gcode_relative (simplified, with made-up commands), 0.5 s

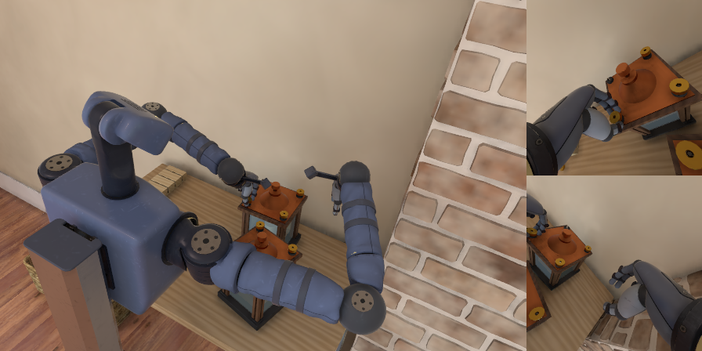R 477 -366 1203, 5 2 -100, 94 34 6, 37, tips 15 21 125, 23 72 125, 6 73 125, -10 40 66, -21 39 59. L 483 -78 1072, 5 0 -100, -99 -15 -5, 17, tips 16 -31 124, 24 -63 125, 6 -64 125, -10 -40 63, -21 -39 58. Base. Camera -450 -606 1994, 71 36 -61, 51 -86 7

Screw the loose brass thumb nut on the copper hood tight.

T2 G91 G1 X0.4 Y0.5 Z-0.3 A0.2 B0.1 C-26.0 S2.0
T2 M100 (thumb) -0.6 -2.5 -1.4
T2 M100 (index) -0.6 1.5 0.3
T2 M100 (middle) -0.1 1.1 0.0
T2 M100 (ring) 0.2 -1.0 -5.0
T2 M100 (little) -0.1 -0.1 -3.3
